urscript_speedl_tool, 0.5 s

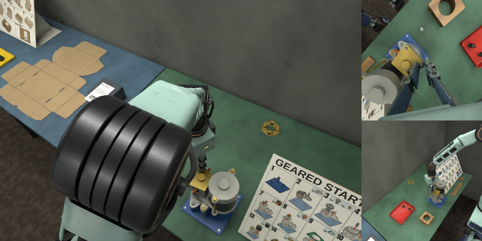R -16 697 373, 0 100 -1, -48 1 88, 17. Base. Camera 1719, -8 79 61, 100 10 0

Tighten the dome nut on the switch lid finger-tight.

speedl(in_tool([-0.001, 0.000, 0.001, 0.00, 0.00, 0.07]), a=5)
rq_move(255)
set_base([0.000, 0.000, 0.000])
